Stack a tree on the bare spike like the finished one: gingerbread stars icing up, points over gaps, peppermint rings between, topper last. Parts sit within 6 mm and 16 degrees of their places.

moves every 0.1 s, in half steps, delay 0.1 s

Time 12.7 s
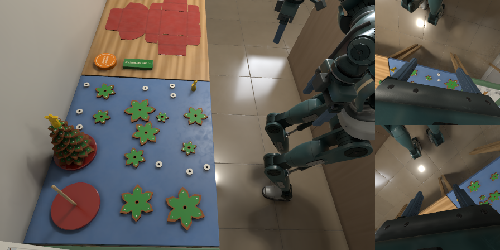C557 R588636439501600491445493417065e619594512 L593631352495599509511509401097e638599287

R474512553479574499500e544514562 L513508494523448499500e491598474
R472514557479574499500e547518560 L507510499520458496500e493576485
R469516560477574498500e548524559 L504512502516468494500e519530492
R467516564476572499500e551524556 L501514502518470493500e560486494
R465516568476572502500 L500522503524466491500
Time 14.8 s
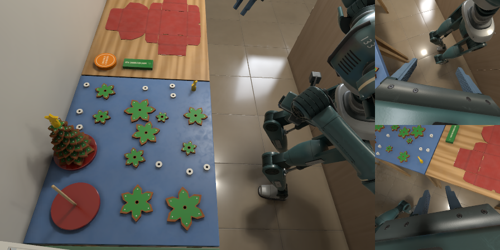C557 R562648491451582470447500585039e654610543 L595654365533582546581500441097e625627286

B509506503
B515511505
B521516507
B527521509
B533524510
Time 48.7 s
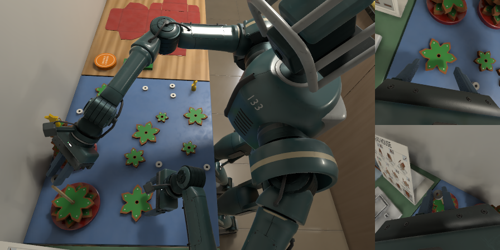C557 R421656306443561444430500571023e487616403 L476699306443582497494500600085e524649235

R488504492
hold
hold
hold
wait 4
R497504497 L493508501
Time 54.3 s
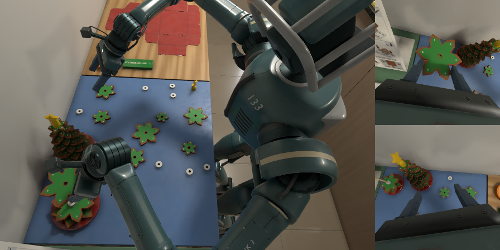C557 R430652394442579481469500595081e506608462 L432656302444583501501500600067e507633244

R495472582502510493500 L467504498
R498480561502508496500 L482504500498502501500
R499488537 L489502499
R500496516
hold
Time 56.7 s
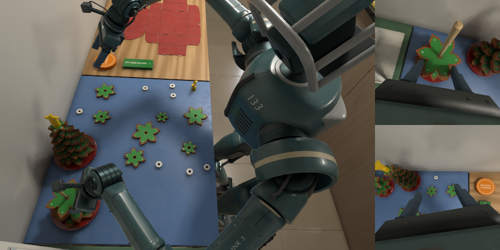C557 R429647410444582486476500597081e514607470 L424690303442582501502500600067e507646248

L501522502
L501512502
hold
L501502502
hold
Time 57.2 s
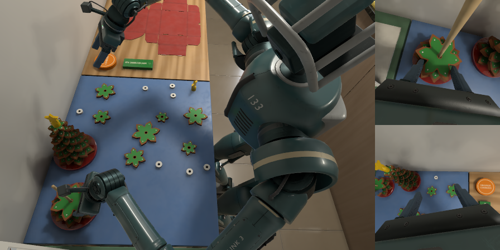C557 R429647410444582486476500597081e514607470 L424696302442581501501500600067e507649248

hold
L501502502500500497516
hold
hold
hold
L507494502
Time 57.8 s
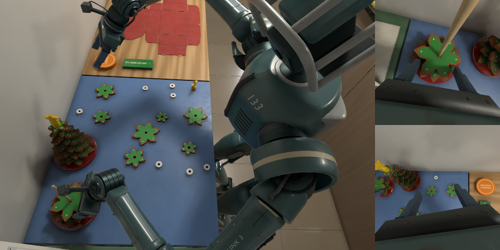C557 R429647410444582486476500597081e514607470 L424696303443582501502500600083e507649249

L518488509
L530482527501504502500
L546480553501510502500
L557482578501520502492
L562488597500530503500
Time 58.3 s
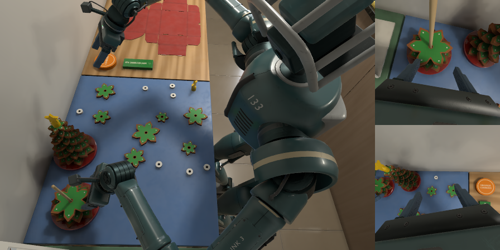C557 R429647410444582486476500597081e514607470 L432692311442582504507500600082e507648248

L564494608500536503485e481506524
L562496612501542504500e479508531
L560498617503546503484e478510533
L560502617503550503500e478512539
L558502618504552505487e476512543
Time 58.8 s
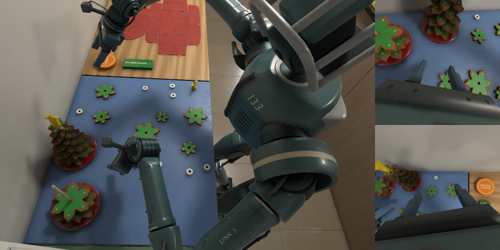C557 R429647410444582486476500597081e514607470 L448691340445580525542500591051e503651255

L558502618504554505500e474510547
L558504618504556505497e472506551
L558506618505556503500
L558506618505556503500
L557506616505556503500
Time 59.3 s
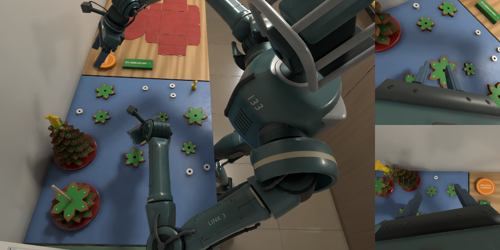C557 R429647410444582486476500597081e514607470 L465693374464576554583500555039e494654272

L557506616507556502500
L556506618506556501500
L556508615506554501500
L555508613506550501500
L553508612506546501500
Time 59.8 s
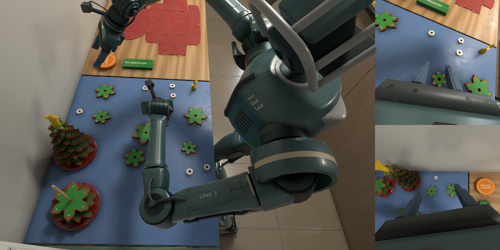C557 R429647410444582486476500597081e514607470 L478695402491574567599500513039e490654289

L552508613506544501500
L547508604504538499500
L541508591503530500500
L534506573503522500500
L526504556503516500500
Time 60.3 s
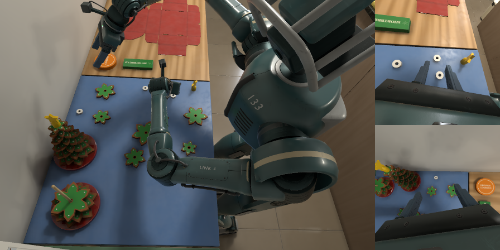C557 R429647411444582486476500597081e514607470 L491698431516571568597500477039e493656320

L516502538502510499500
hold
hold
hold
L500500500
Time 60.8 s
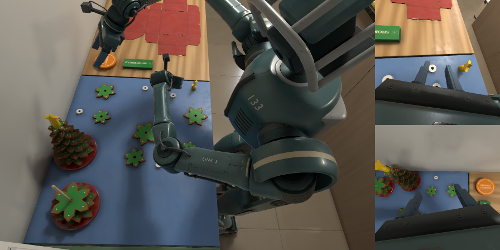C557 R429647410444582486476500597081e514607470 L493698436520571568596500472039e495656326

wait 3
L498510507
L495520512
L494536515
L493546514
L496540508
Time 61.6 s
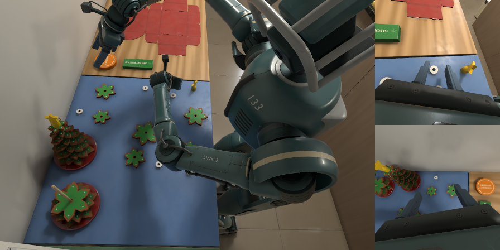C557 R429647410444582486476500597081e514607470 L491703438520571568596500473039e498659330

L498526504
L500514500
L500506500500500500477
L500504500
hold
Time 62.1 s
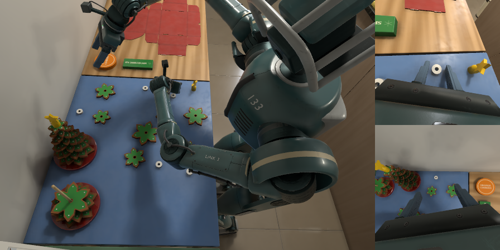C557 R429647410444582486476500597081e514607470 L491709439520571568596500473037e500660331

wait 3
L500500500500500500492
hold
hold
L496486495
L491470486
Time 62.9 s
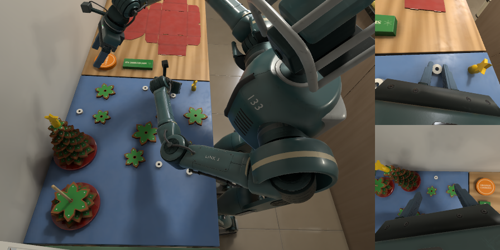C557 R429647410444582486476500597081e514607470 L491708439520571568596499473023e499660330

L480452467498494501500
L467444444500486500500
L455442423500476500500
L448446408500466500500
L444450401500460500500
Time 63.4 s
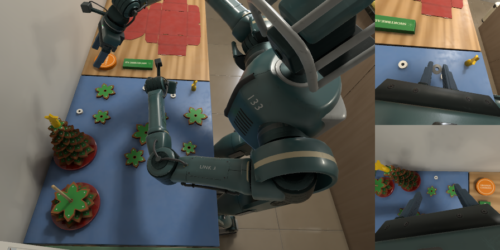C557 R429647410444582486476500597081e514607470 L483695426510571570599500486023e492655317

L442454398500456500500
L439456398499452498500
L437460396499450498500
L438462393500448500500
L435464390500444500500
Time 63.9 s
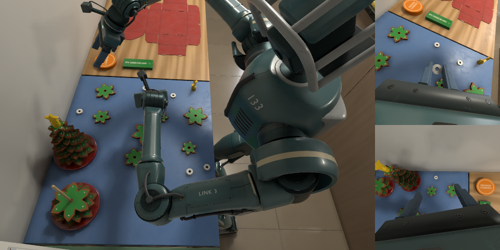C557 R429647410444582486476500597081e514607470 L468683398480571568596500528023e488647290

L435466390499442498500
L435468390499440498500
L434468389500440500500e517484442
L434468386500440500500
L433468384497440500500
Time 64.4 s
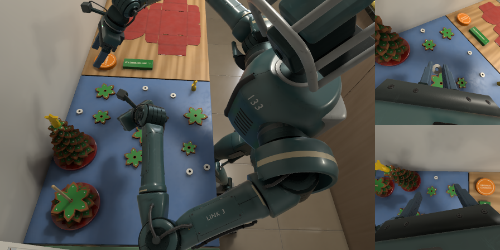C557 R429647410444582486476500597081e514607470 L451673366446570547565499576023e493644268

L434470386497440500500
L435472387499442498500
L436474384500442500500e511478470
L436472384498446501500
L440472386497448500500
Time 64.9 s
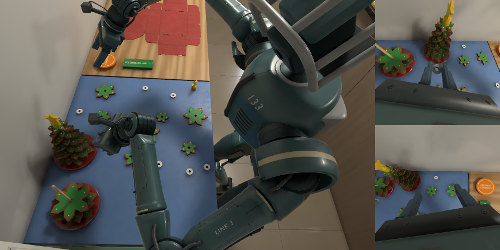C557 R429647410444582486476500597081e514607470 L434665336430570513519500598023e496639259

L441474388499452498500
L442476392500458500500
L448478403500464500500
L458480421500472500500
L468486443498480501500
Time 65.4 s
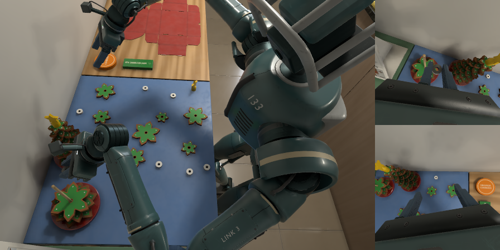C557 R429647410444582486476500597081e514607470 L422659311430571490485499599023e498636255

L477490459497488500500
L486494473499492498500
L492496484500496500500
L496500493
L499500498
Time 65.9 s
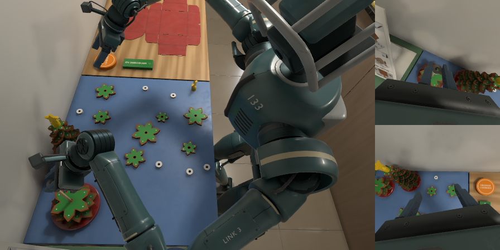C557 R429647410444582486476500597081e514607470 L417656302431571483476500597023e499635254

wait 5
L498502501
L496506501
L496514501
L498520501
L500526500
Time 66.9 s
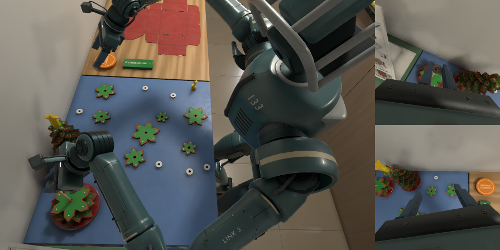C557 R429647410444582486476500597081e514607470 L416659303431571483476500597023e499636254

L500532500
L500548500
L501566502e506522498
L501580502e507528499
L501588502e508534501
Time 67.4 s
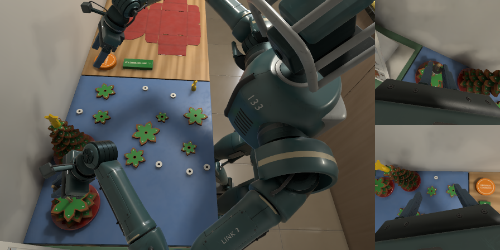C557 R429647410444582486476500597081e514607470 L416673302431571483476500597023e500641254

L501590502
L501584502
L501562502
L501536502
L501520502
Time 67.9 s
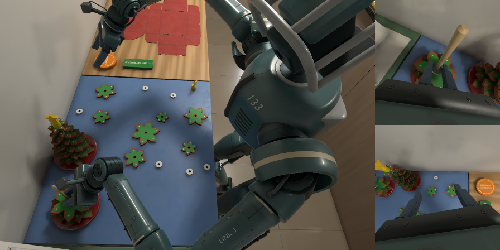C557 R429647410444582486476500597081e514607470 L416691302431571483476500597023e502648255

L501512502
hold
L501502502
hold
hold
L500500500500500500500
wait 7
L500500500500500500513
hold
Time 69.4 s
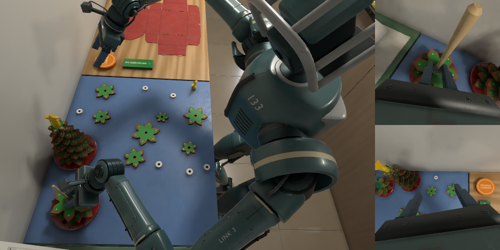C557 R429647410444582486476500597081e514607470 L416693302431570483476500597023e502650255

hold
hold
R502502499 L503498500
R509512492500502500500 L514492504
R522524482500504500500 L530486509502502499500
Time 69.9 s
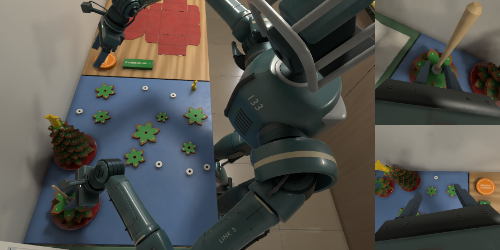C557 R429647410444582486476500597081e514607470 L417693302431570483476500597036e502650255

R539542468500508503500 L557482515502510499500
R554556455498514504500 L580482522500522500500
R565570446498518507500 L599488529500540500500
R571576441499520508500 L610494533500556500503
R572578440499522508500 L612502535500566500500e572476430
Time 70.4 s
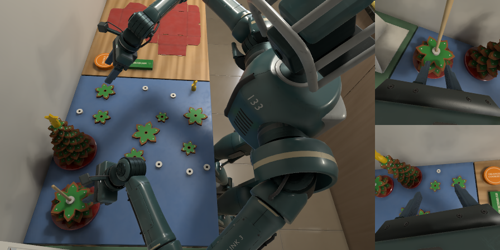C557 R440659402440580491485500599081e513610470 L433689307429571494492500600036e509648246

R574578439499522508500 L610506536500570500500e571468436
R571578439499524508500e439530436 L606508534502572499500
R572578440499524508500e434540417 L604510531502572499500
R572578440499524508500e435552409 L601510531500572500500
R572578440498522507500e442564398 L602512532500572500500
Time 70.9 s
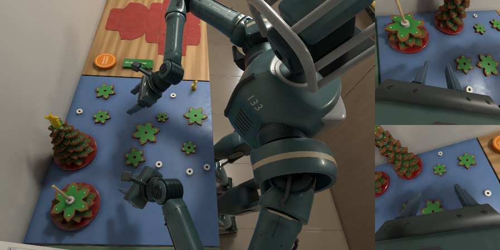C557 R461681385433574506508500600081e495621451 L464691317442571540556500583039e530639229

R566572445499518506500 L604514531500572500500
R559560452501514504500e467548403 L605514530502572499500
R544546466500510503500e478520420 L610516533502572499500
R528530477501506502500e486502442 L610516533501570502500
R512514490e493496469 L606516531500562500500
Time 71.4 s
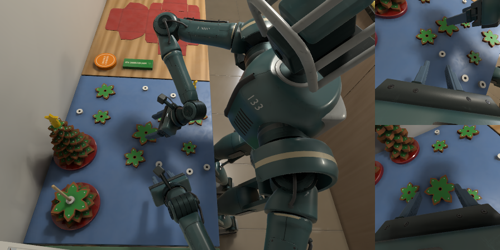C557 R476697373431571515522500598081e487631428 L492695326477571567595500532039e537635226

L594514526502550499500
R500500500 L572512518502534499500
L547508513500520500500
L524506507500510500500
L508502504
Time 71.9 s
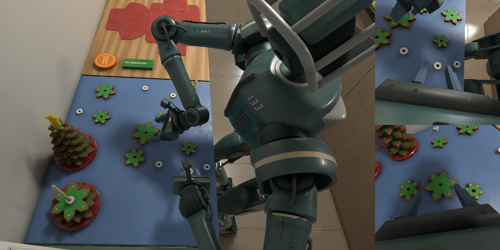C557 R477698372431571516522500598081e487631427 L511698331500571571600500499039e536637226

L500500500
hold
hold
R498502501
R495508507
R492518512
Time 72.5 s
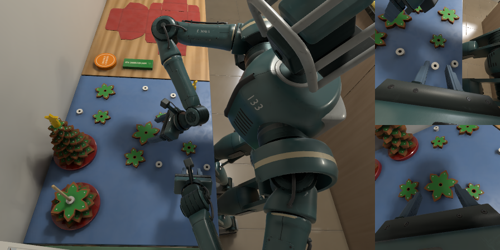C557 R477699372431571516522500598081e487631427 L511698331501571571600500499039e536637226

R490534513
R492544512
R495540507
R498526504
R500514500
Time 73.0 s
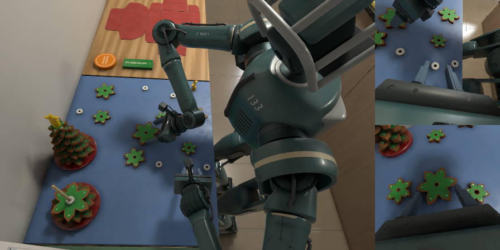C557 R475707375431571516522500597081e488635429 L511698331501571571600500499039e536637226

R500508500500500500473
R500504500
hold
R500502500
hold
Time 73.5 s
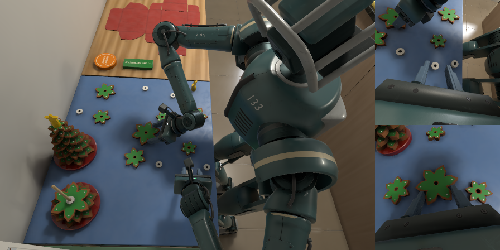C557 R475709375431571516522500597065e488636428 L511698331501571571600500499039e536637226

hold
hold
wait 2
R500484500500500500490
R499464498500498500500e498474504
R494436489500496500500e495450507
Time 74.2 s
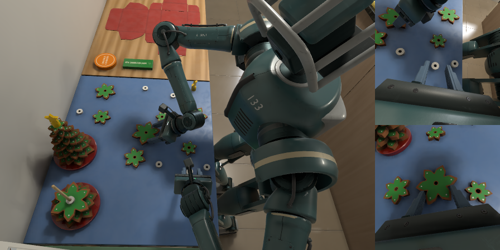C557 R475708375431571516522500598062e488636429 L511698331501571571600500499039e536637226

R488416479500492500500e497440505
R479400463500486500500e499434506
R471396449500480500500e501426502
R462400435500474500500
R456408425500472500500
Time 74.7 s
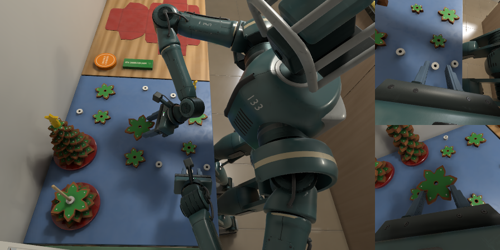C557 R471686368430571509512500599062e488620430 L511698331501571571600500499039e536636226

R448418416498470501500
R443428412498468501500
R439438408500468503500
R435444403500468503500e500478459
R431454401500468500500e499486454
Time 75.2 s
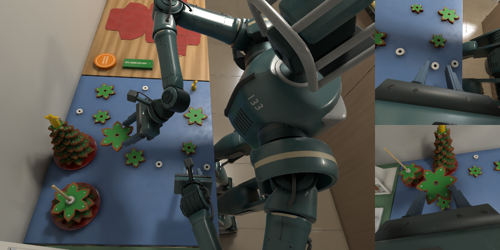C557 R457665345430571489485500599062e488609424 L511698331501571571600500499039e536636226

R427462402500468500500e498496450
R424474405498470501500
R420484410498474501500
R420494418498478501500
R427504431500482503500
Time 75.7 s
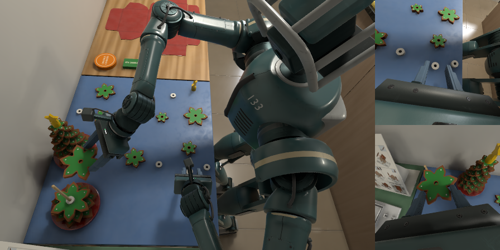C557 R436656317437571469457500590062e488611405 L511698331501571571600500499039e536636226

R447508455500488503500
R467508476
R481506490500496500500
R488506495
R495504497
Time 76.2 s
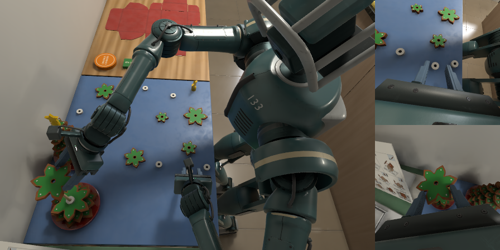C557 R426657308439571464449500586062e488615397 L511698331501571571600500499039e536636226

hold
hold
hold
hold
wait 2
R496504498 L499506508
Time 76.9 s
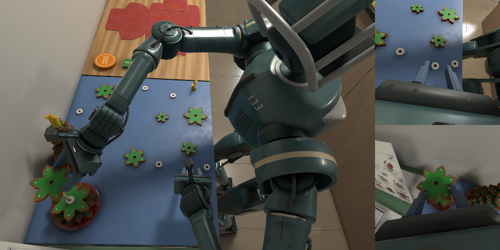C557 R425657308439571464449500586062e488615397 L511698331501571571600500499039e536636226

R492508496 L498516520
R493514495 L499532524
R497520497 L499542521
R502524499 L499536514
R500530500 L499526506
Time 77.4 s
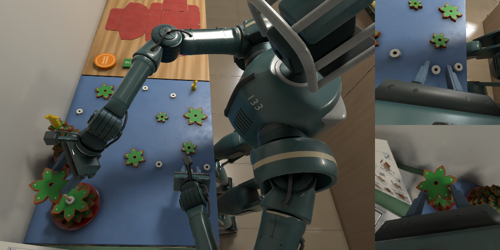C557 R424661307439571464449500586062e488618395 L511706336501571571600500498039e529642230

R500544500 L501516502
R500560500 L500510500
R500576500
R500584500 L500502500500500500477
R500584500
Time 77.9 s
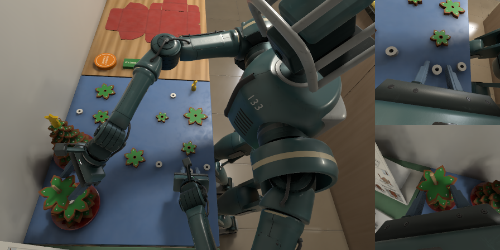C557 R424676307439571464449500586062e488624395 L510708336501571571600500499038e529643231

R501576502
R501556502
R500534500
R500518500
R500512500 L500500500500500500492
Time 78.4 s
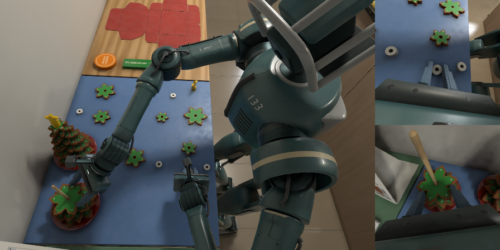C557 R424691307439571464449500586062e489634393 L511709336501571571600500499023e529643231

R500504500
hold
hold
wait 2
R500500500500500500516
hold
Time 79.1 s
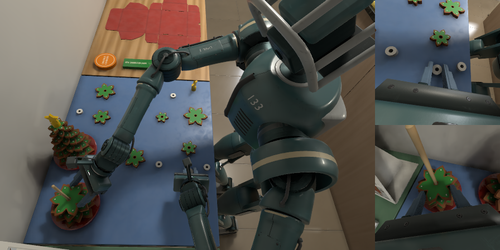C557 R424692307439571464449500586062e489634393 L511709336501571571600500499023e529643231

hold
hold
hold
hold
R507496505
R519488513e491482520
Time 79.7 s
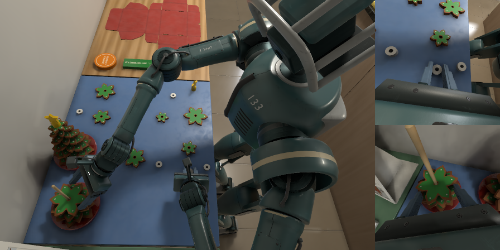C557 R424692307439571464449500586078e489634393 L511709336501571571600500499023e529643231

R535482530500494500500e486472556 L499490498
R553484552500486500500e483466586 L495474497
R569488570500472500500e486470615 L479452494500494500500
R582494583502458499500e496474633 L459432488500484500500
R587500589502448499500 L435418478499470498500
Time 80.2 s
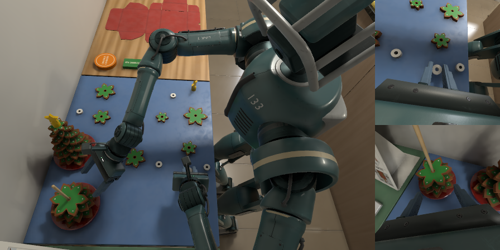C557 R437688320444570456437500578078e486627417 L508701335499571571600500502023e531639229

R589504592502440499500 L416412471500456500500
R579508580502442499497e526452600 L418426469500452500500
R560506560499454498500e523444562 L434448477500460500500
R543504542499466498500e517448533 L449466482500468500500
R536504538502470499500e515450521 L453470484500470500500
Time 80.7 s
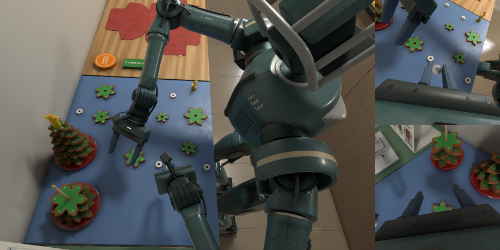C557 R455689339468571437411500545075e490618439 L491684329476571566594499534023e535633226

R535504539502472499500e516464526 L455470483498472501500
R536506540500470500500e519510544 L452470483498470501500
R538508543500468500500e526560569 L449470482500466500500
R544510547502464499500e535588580 L446470482500464500500
R545508548502462499500e540586571 L445468481500464500500
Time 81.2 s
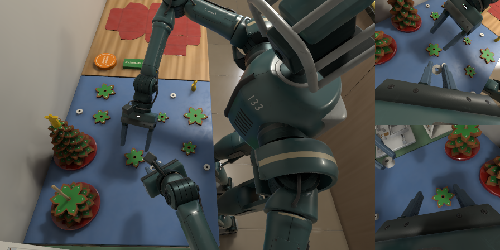C557 R465690349486571431402500519075e495617450 L478676324459571557581500559023e534631226

R551508556500456500500e545578561 L433464475500456500500
R570514575500440500500e551564559 L411458467498440501500
R585516593500430500500 L390450461498428501500e430488535
R591516601500426500500 L380448459501426502500e422482547
R593516603502426499500 L378454456500428500500
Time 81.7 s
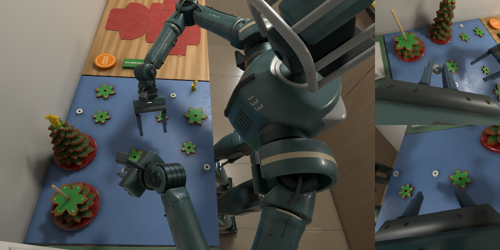C557 R484693370524571433406500467075e510636469 L454664315435571528539500592023e519628234

R591518604502430499500 L378464456498430501500
R586520600502438499500 L383474459498438501500
R578518591502448499500 L390484464498448501500
R564514574503460500500 L410494470500460500500
R547512557503472500500 L439504480500476500500
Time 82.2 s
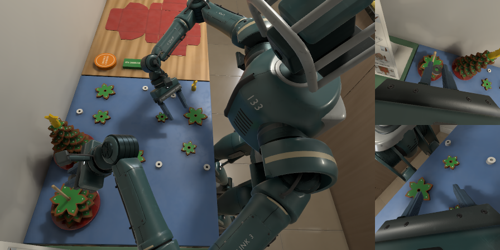C557 R506697395555570455437500422075e520636477 L424656305430571490485500599023e501627250

R531508537502482499500 L465506490498488501500
R514504517 L481506495498494501500
L490504498
hold
hold
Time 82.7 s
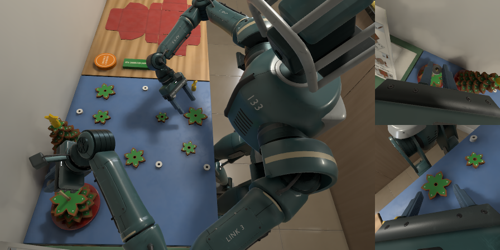C557 R511698401560570461446500416075e523636479 L417657302431571483476500597023e499627253

hold
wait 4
R509508498 L496502501
R517516496 L493506501
R520532496 L496512501
R519544498e496508495 L499520498
